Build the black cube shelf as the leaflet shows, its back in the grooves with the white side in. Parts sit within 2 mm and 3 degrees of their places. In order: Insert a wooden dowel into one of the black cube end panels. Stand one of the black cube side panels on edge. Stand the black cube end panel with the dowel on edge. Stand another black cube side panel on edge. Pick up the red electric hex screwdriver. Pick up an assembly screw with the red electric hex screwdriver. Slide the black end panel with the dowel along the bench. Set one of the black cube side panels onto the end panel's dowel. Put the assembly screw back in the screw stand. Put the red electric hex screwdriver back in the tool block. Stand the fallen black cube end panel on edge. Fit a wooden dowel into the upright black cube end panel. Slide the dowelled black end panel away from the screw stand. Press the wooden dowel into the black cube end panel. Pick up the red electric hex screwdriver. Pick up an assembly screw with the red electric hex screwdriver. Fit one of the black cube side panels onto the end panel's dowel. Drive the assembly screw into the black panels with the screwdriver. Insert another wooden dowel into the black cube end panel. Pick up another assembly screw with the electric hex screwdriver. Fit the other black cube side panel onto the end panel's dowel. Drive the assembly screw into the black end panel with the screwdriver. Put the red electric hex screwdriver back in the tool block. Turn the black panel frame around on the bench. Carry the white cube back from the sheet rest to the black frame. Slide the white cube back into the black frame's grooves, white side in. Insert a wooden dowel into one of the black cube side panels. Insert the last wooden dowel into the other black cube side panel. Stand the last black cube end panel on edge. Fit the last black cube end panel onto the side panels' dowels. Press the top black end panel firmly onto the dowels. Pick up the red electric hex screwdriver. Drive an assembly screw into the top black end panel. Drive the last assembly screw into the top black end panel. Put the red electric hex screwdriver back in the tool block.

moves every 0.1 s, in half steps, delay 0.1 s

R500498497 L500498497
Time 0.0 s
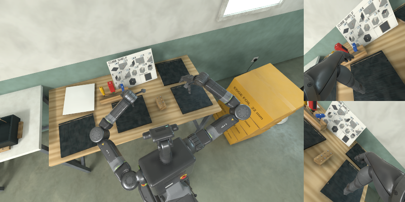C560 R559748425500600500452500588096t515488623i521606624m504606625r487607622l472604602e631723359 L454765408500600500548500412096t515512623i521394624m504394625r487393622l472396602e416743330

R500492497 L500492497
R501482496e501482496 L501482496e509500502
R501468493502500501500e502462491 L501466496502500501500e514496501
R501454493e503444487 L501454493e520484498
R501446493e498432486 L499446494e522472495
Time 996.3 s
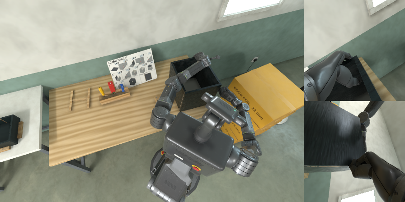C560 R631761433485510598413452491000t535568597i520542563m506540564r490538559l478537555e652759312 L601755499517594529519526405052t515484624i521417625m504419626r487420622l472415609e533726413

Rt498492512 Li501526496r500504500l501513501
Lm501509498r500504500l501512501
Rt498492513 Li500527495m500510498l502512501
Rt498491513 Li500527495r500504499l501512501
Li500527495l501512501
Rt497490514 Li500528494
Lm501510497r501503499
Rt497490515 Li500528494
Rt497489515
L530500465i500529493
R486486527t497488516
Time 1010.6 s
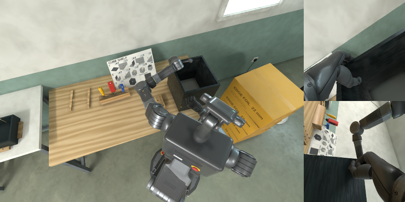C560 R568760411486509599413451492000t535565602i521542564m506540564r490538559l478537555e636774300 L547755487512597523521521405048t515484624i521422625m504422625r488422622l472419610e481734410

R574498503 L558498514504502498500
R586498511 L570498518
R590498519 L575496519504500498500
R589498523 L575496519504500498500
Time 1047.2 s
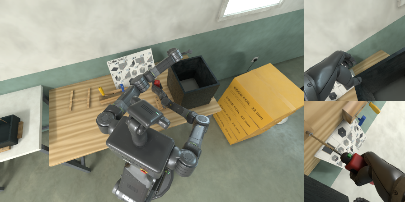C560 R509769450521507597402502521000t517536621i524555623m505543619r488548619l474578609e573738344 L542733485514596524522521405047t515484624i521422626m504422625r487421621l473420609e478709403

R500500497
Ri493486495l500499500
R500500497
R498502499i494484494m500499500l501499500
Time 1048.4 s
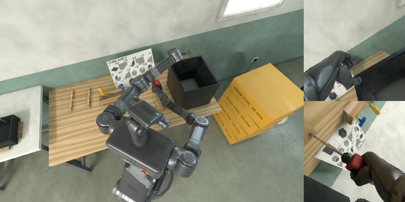C560 R509770451520507598402502520000t515537621i520555623m505543619r488548620l474578609e572741343 L542732485514596524522521405047t515484624i521422626m504422625r487421621l473420609e478709402

Ri500483494
hold
hold
Ri503479492l499500500
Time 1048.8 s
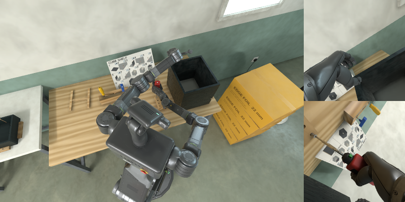C560 R509771451520507598402502520000t514537621i516556623m504543619r488548620l474578609e573740343 L542732485514596524522521405047t515484624i521422626m504422625r487421621l473420609e478709402

hold
hold
Ri500480492r500498499l500499500
hold
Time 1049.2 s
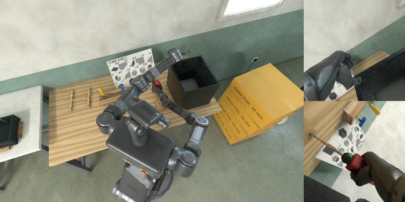C560 R509771451520507598402502520000t515537621i521556624m504543619r488548620l473578609e572741343 L542732485514596524522521405047t515484624i521422626m504422625r487421621l473420609e478709402

hold
Ri503479491r500499500l500498500
hold
hold
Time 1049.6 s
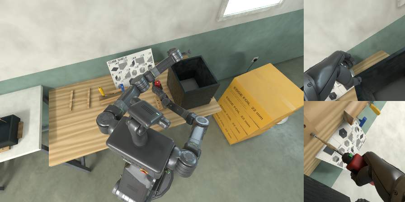C560 R509771451520507598402502520000t514537621i520555623m504544620r488548620l473577609e573740343 L542732485514596524522521405047t515484624i521422626m504422625r487421621l473420609e478709402

Rt504530486i499483494l500498500
hold
R499504494i497484494r501497499l500498500
R499496494500502500500
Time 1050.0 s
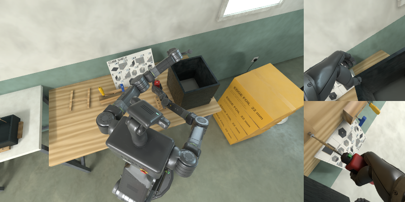C560 R509770451520506598402501520000t516537621i525555624m504543619r488549620l473576609e572741343 L542732485514596524522521405047t515484624i521422626m504422625r487421621l473420609e478709403

R499484494
R499466494
R498448496i497482492l500498500e517462514
R498440496e517454517
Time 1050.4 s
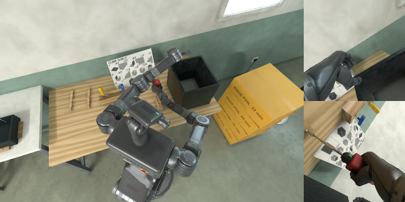C560 R509767450521506598402502521000t516537621i522556624m504544619r488549620l473575608e573739344 L542733485514596524522521405047t515484624i521422626m504422625r487421621l473420609e478709403

R500440497e515452517
R500442497i501481493l500498500e511454514
R501450498e508462512
R500468497e504476508
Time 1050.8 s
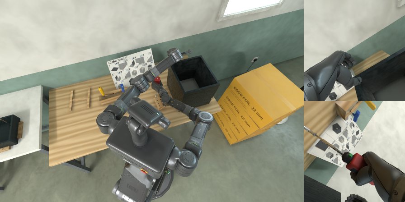C560 R509756450521506598402502521000t516538621i523555623m504544620r488548620l473573608e577730346 L542732485514596524522521405047t515484624i521422626m504422625r487421621l473420609e478709403

Ri496484494r500496498l500499500e501490506
R500496497
hold
Ri495482493r500497499l500499500
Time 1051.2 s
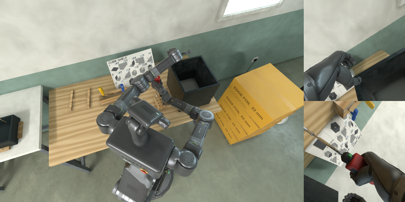C560 R509754450521506598402502521000t517537621i524556624m504544619r488548620l474573608e578727347 L542733485514596524522521405047t515484624i521422626m504422625r487421621l473420609e478710403

hold
Ri499480492r500498500
Rt503530484i503476489l499498501
Rr500501500
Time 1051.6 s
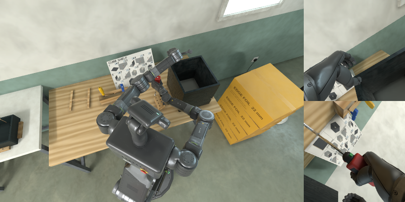C560 R509754450521506598402502521000t515538620i516557624m504544620r488547620l474572608e578727347 L542732485514596524522521405047t515484624i521422626m504422625r487421621l473420609e478709403

Rt503529486i502479491r500503501
R503498490497502503500i499483494r501499499l501498500
R510498472494506508500i499484494r501495498 L498500496
R521500448489512517500e531492481 L498502496
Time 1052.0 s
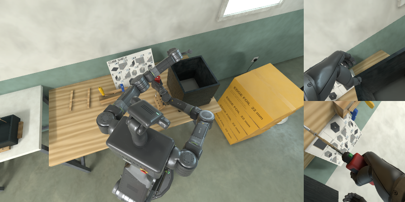C560 R509754449522507597402501522000t516538620i520555623m504544620r488549620l473570609e578727347 L542733485514596524522521405047t515484624i521422626m504422625r487421621l473420609e478709403

R531500427484516523500i500480492e545492470 L500504497
R538502415480520528500i503478491r500501500l500499499e550496463 L501504496
R539506413477520528500e548504459 L501508496
R541510420476522530500i499481492r500499499e544506458 L500508497
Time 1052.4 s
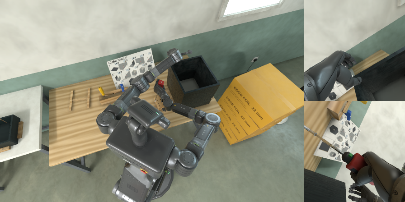C560 R515756436530521593406489533000t516538620i520555623m504544620r488547620l474569609e586727342 L542734485514596524522521405047t515484624i521422626m504422625r487421621l473420609e478710403

R541514427478522531500r500497499e538512456 L498506499
R541518433479522529500e534518455 L498506499
R541518436479522529500i497485494e531518455 L498506496
R542520439479522529500e531514455 L498508496
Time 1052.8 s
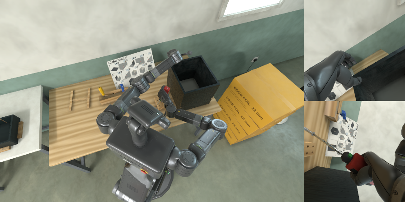C560 R524760422536540584415477547000t517538620i524554623m504544620r488548620l474569608e594729333 L543736485514596524522521405047t515484624i521422626m504422625r487421621l473420609e478711402

R541520440479522529500e528514456 L497508497
R541524440477522528500e526514455 L498506499
R538526443479524526500i496485495r501498499l501499500e524514455 L498506499
R538526443480524528500e522512454 L500506497
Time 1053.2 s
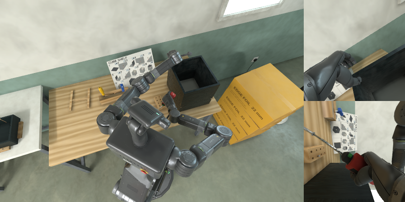C560 R532765410538559571428470563000t517538620i524554623m504544620r488548620l474569608e599732324 L543738485514596524522521405047t515484624i521422626m504422625r487421621l473420609e478712402

R537528445480524528500e521510455 L497506497
R538528446479524529500t501528487i498480492l501499500e519510454 L497508497
R536528449479524529500e519508454 L498506499
R536528449480524528500e518506453 L498506499
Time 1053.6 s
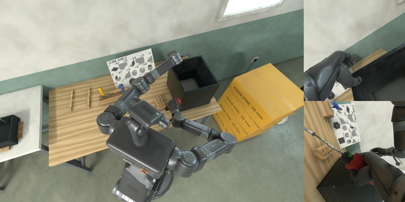C560 R539771400536572559443467575000t517538620i523556624m504544620r489548619l474569608e603735315 L543739485514596524522521405047t515484624i521422626m504422625r487421621l473420609e478713402

R535530451479524526500i494485494e516504454 L498506499
R533530452479524526500e515502456 L496506499
R532530454479524526500e514500457 L496508499
R529530454480526528500i497482493e515498459 L496508499
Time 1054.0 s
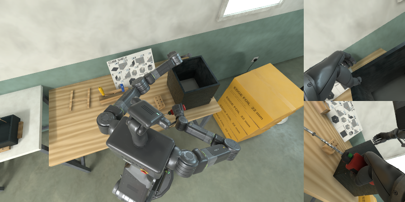C560 R546778390530585543462470587000t517538620i522555623m504543619r489548619l475570608e607736306 L543741485514596524522521405047t515484624i521422626m504422625r487421621l473420609e478713402

R529530454481526526500e513496459 L498508499
R530530457480526525500i500480492 L498508499
R528528459480524525500t503530485i503477490r500497498l498499501 L497506497
R525528459479526526500t503529486i501478490r500499499 L497506497
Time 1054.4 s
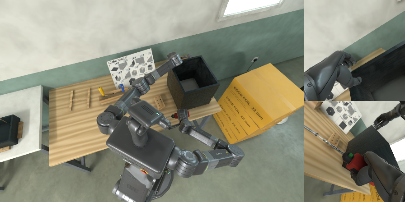C560 R552785380518595525485478596000t515538620i520556623m504544620r489547619l475569608e609736297 L543743485514596524522521405047t515484624i521422626m504422625r487421621l473420609e479714402

R523530459479526526500t503529486i499481492l499499500 L496506499
R523528462480526525500i499483494l501497499 L497506500
R522528464480526525500 L496506499
R520524465480526525500i501480491r500500501 L497506497
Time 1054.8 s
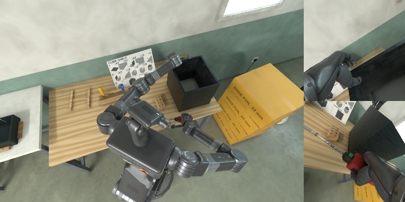C560 R557792372504599510505490599000t515539620i517556623m504544620r489546618l474567608e611735290 L543745485514596524522521405047t515484624i521422626m504422625r487421621l473420609e479715402

R520524465480526525500i503477489 L497506497
R519524467480526525500i501479491 L497506500
R518522468478528524500i499484494r500498499 L497508500
R515522471478528524500 L497506497
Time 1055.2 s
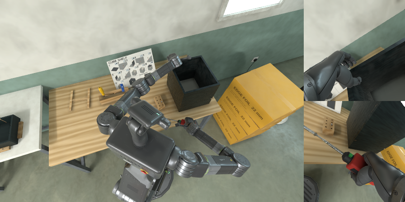C560 R560797365488599497523506597000t515538620i520554622m504544620r488547620l474566608e612733285 L543746485514596524522521405047t515484624i521422626m504422625r487421621l473420609e479715401

R513520472480526522500 L497508497
R514518473481526523500i500481492l501500500e506488487 L497506497
R513516474480526522500e506486489 L497508497
R512514476478526524500 L497506497
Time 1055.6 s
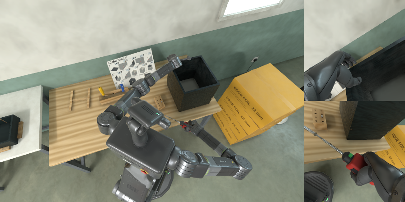C560 R563802360471595487537524590000t516538620i522554623m504544620r488547619l474567608e613732281 L543748485514596524522521405047t515484624i521422626m504422625r487421621l473420609e479716401

R508514478478526524500i497485495r500499500l502499500 L496506499
R509512479478526524500 L496508499
R508510481478526521500 L497508497
R508508483478526521500t502528487i497482493l501500500 L497506497
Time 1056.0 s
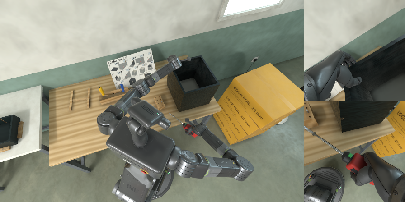C560 R564805355453586480547543577000t516538620i523556624m504544620r488548620l475567608e613731280 L543750485514596524522521405047t515484624i521422626m504422625r487421621l473420609e479717401

R505506484478526521500 L498506496
R504504485478526521500 L497506497
R503500487478526521500 L497506497
R503500490478526521500l502500500 L497506497
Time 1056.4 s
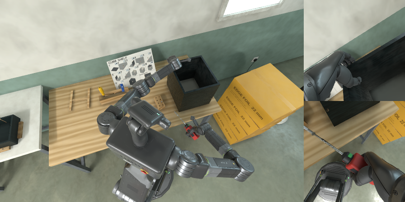C560 R565806352438575477551561561000t517538620i524556624m504544620r488548620l475568609e613730279 L543752485514596524522521405047t515484624i521422626m504422625r487421621l473420609e479718401

R503498490477526522500 L497506497
R502496491477524522500 L497506497
R501492493477524522500 L497508497
R498490499478524521500 L498508496
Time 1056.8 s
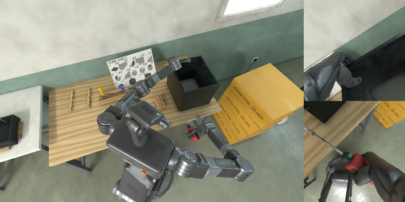C560 R566806350424561478549577541000t517538620i524556624m504544620r488548620l475569609e613731279 L543753485514596524522521405047t515484624i521422626m504422625r487421621l473420609e479719401

R498490506481520518500l502500499 L497506497
R495492516486514511500 L497502497
R491494527493508505500 L496500499
R487494528 L497500497
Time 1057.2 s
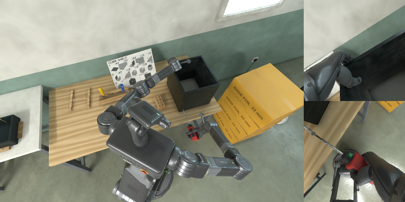C560 R565804352415549482544586525000t517538620i524556624m504544620r488548620l475570608e613732281 L544755485514596524522521405047t515484624i521422626m504422625r487421621l473420609e479720400

hold
R495496506
hold
hold
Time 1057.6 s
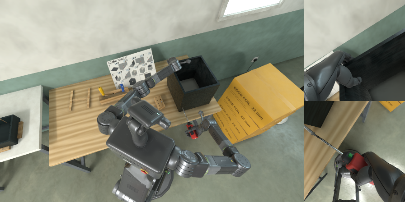C560 R564804355415549482545586525000t517538620i524556624m504544620r488548620l475570608e612733284 L544755485514596524522521405047t515484624i521422626m504422625r487421621l473420609e479720400

hold
R498496499 L496498499
L493498499
R496496499l502500500
hold
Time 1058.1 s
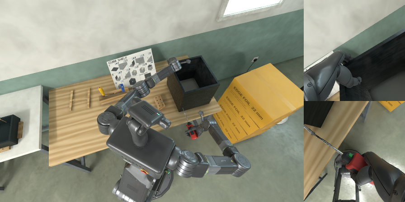C560 R564804355415549482545586525000t517538620i524556624m504544620r488548620l475570608e612733284 L543755485514596524522521405047t515484624i521422626m504422625r487421621l473420609e478720400

hold
R498498499
hold
hold
hold
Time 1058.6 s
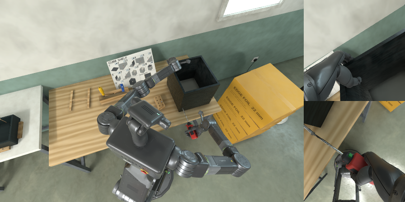C560 R563804355415549482545586525000t517538620i524556624m504544620r488548620l476570608e612733284 L543755485514596524522521405047t515484624i521422626m504422625r487421621l473420609e478720400

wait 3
R497494500494500498500
R496492499491500495500
R494490501488500496500e502494522
R493490502488500496500
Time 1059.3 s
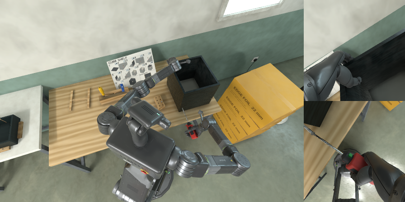C560 R563804355415549481545586522000t517538620i524556624m504544620r488548620l476570608e612733286 L543755484514596524522521405047t515484624i521422626m504422625r487421621l473420609e478720400

R495492506493500497500
R494494508 L496496499
R496498505
hold
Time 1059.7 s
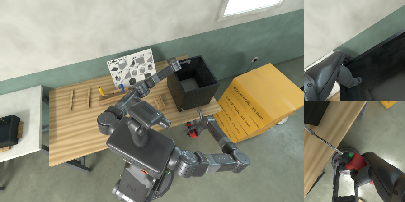C560 R563803356416550478547587517000t517538620i524556624m504544620r488548620l476570608e612733289 L543755485514596524522521405047t515484624i521422626m504422625r487421621l473420609e478721401

hold
hold
Rt502528487i496481492
hold
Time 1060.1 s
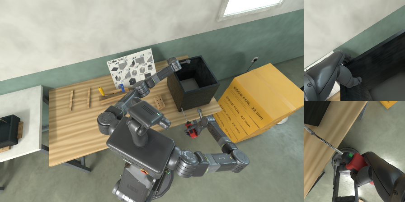C560 R563803357416550478547587518000t517538620i524556624m504544620r488548620l476570608e612733289 L543755485514596524522521405047t515484624i521422626m504422625r487421621l473420609e478721401

hold
Rt504530485i503478491l497500501
hold
Rm501494493r501492494l499488500
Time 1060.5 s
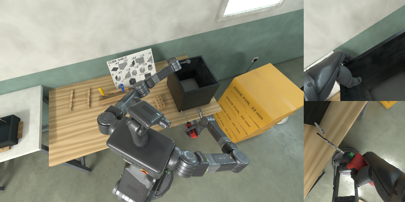C560 R562803357416550478547587518000t516539620i519556623m504544620r488547620l473570609e612733289 L543755485514596524522521405047t515484624i521422626m504422625r487421621l473420609e478721401

Rm501486487r502490492l501483497
Rm501485486r502492494l503483496
Ri499479490m500486485r501498499l505485494
Rt502530484i499479491m499487485l506486493
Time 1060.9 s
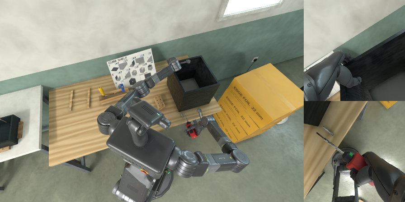C560 R562803357416550478547587518000t518539620i520554623m505535610r489541614l473557607e612733289 L543755485514596524522521405047t515484624i521422626m504422625r487421621l473420609e478721401

Rm499488484l506486493
Ri499482492m499489484l506487492
Rm500490484r501498498l505487492
Rm501490484r501495496l505487492
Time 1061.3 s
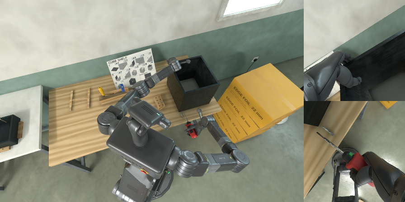C560 R562803357416550478547587518000t519538620i520552622m505531602r489541615l475550603e612733289 L543755485514596524522521405047t515484624i521422626m504422625r487421621l473420609e478721401

Rm501494488l506488491
Rm501492485r500496497
Rm501492484r500497497
hold
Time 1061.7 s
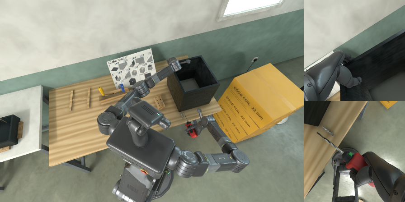C560 R562803357416550478547587518000t519538619i520551621m505531599r490538612l475547600e612733289 L543755485514596524522521405047t515484624i521422626m504422625r487421621l473420609e478721401

Rl506491494
Ri499483492r500499499
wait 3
R498506496
R500516490503502500500
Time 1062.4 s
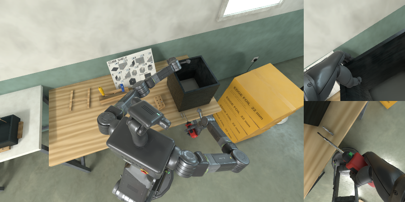C560 R562803357416550478547587518000t519538619i520551621m506531598r490537610l476547600e612733289 L543755485514596524522521405047t515484624i521422626m504422625r487421621l473420609e478721401

R500530484504502501500
R502536481507502501500
R502542478507502501500
R504544480507502498500
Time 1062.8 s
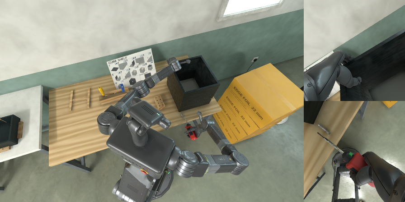C560 R563810354415549481546587520000t519538619i520551621m506531598r490537610l476547600e611735287 L543755485514596524522521405047t515484624i521422626m504422625r487421621l473420609e478721401

R501544486506502499500
R499544492506502499500
R498538499
R496532502
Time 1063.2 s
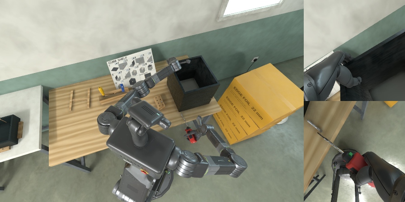C560 R563819351415549483546586522000t519538619i520551621m506531598r490537610l476547600e610738284 L543755485514596524522521405047t515484624i521422626m504422625r487421621l473420609e478721401

R497522507
R496516505
hold
R497500500
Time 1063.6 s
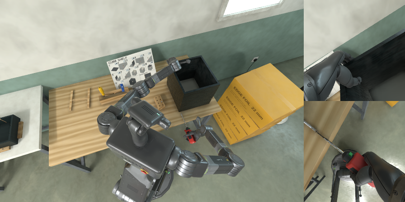C560 R563824353415549484546586522000t519538619i520551621m506531598r490537610l476547600e608741286 L543755485514596524522521405047t515484624i521422626m504422625r487421621l473420609e478721401

hold
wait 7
R500498500
R499500502
R499500504
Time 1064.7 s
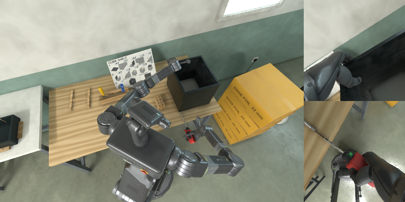C560 R563824353415550484546586522000t519538619i520551621m506531598r490537610l476547600e608741286 L543755485514596524522521405047t515484624i521422626m504422625r487421621l473420609e478721401

R496498505
R498496506
R496496505
hold
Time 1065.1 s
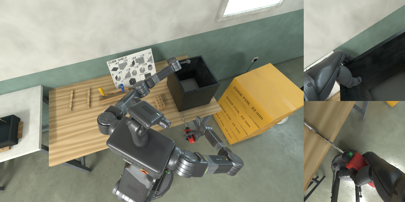C560 R563824354415550484546586522000t519538619i520551621m506531598r490537610l476547600e608742287 L543755485514596524522521405047t515484624i521422626m504422625r487421621l473420609e478721401

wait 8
R499496502
R497496503
hold
R497498503
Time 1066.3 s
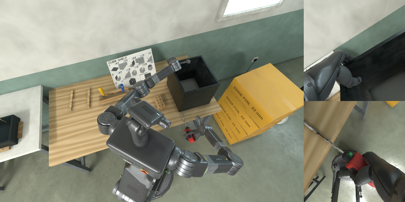C560 R563824354415550484546586522000t519538619i520551621m506531598r490537610l476547600e608742288 L543755485514596524522521405047t515484624i521422626m504422625r487421621l473420609e478721401

R497498503
R496496505
R496496505
R497496507
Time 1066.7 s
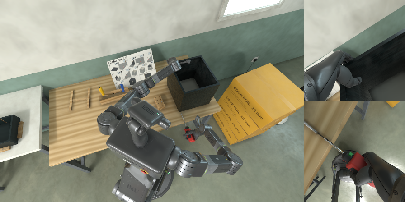C560 R562825355415550484546586522000t519538619i520551621m506531598r490537610l476547600e607742288 L543755485514596524522521405047t515484624i521422626m504422625r487421621l473420609e478721401

R497496507
R497496507
R497496507
hold
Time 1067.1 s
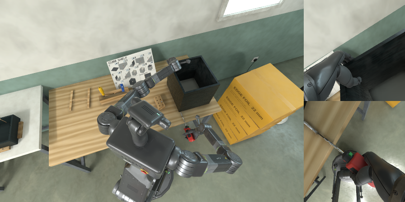C560 R562824356415550484546586522000t519538619i520551621m506531598r490537610l476547600e607743289 L543755485514596524522521405047t515484624i521422626m504422625r487421621l473420609e478721401

R496496505
R496496505
R495496506
R496496505
